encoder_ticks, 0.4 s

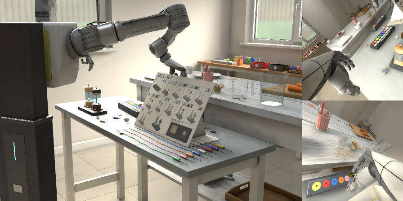R joints 89 80 -100 102 -113 85 -62, 567 -461 185, -2 -1 -100, 25 -97 0, 5, tips 17 36 122, 18 68 123, 7 47 75, -11 44 67. L joints 66 62 -58 96 96 -58 -14, 702 234 221, -3 -1 -100, -53 84 0, 61, tips 12 -12 134, 25 -89 135, 7 -89 135, -11 -44 71. Torso joints 725. Base. Camera -1281 -1116 529, 89 39 -22, 40 -92 0
3058,2959,909,3205,763,3020,1345,5,17,36,122,18,68,123,7,47,75,-11,44,67,2795,2758,1393,3142,3142,1391,1891,61,12,-12,134,25,-89,135,7,-89,135,-11,-44,71,725,0,0,2048

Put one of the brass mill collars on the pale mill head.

3094,2840,923,3230,781,3059,1399,3,17,37,122,18,65,123,7,47,75,-11,44,66,2795,2759,1393,3143,3143,1391,1892,61,12,-12,134,25,-89,135,7,-89,135,-11,-44,71,724,0,0,2048
